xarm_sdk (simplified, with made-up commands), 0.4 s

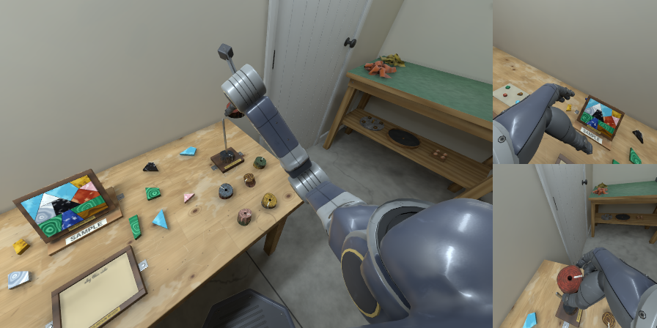R 606 -190 1074, 61 31 -73, 33 -94 -12, 34, tips 15 11 125, 15 76 125, 6 45 63, -10 42 56, -22 42 51. L 361 421 1086, 66 -38 -64, -50 -87 0, 96, tips 15 12 123, 21 -106 124, 4 -106 125, -13 -107 122, -28 -104 102. Base. Head -21 48. Camera 106 -28 1395, 62 -24 -74, -36 -93 0
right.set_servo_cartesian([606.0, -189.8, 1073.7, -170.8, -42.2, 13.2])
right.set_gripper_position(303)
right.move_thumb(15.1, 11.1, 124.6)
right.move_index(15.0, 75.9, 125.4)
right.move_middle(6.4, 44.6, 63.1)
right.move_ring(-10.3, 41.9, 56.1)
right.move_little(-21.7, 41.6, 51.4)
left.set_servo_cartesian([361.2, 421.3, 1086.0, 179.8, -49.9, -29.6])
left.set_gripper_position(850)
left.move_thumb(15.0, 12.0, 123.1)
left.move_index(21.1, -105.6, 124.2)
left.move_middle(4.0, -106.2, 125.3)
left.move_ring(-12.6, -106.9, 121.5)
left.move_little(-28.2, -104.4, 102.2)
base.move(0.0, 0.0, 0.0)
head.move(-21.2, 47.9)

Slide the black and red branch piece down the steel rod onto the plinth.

right.set_servo_cartesian([630.2, -154.5, 1068.2, -170.5, -41.8, 13.5])
right.set_gripper_position(166)
right.move_thumb(15.9, 32.6, 121.7)
right.move_index(17.4, 55.2, 120.6)
right.move_middle(6.4, 44.7, 63.0)
right.move_ring(-10.5, 42.1, 55.7)
right.move_little(-21.2, 41.2, 51.7)
left.set_servo_cartesian([361.4, 421.9, 1085.7, 179.8, -49.9, -29.6])
base.move(0.0, -0.1, 0.0)
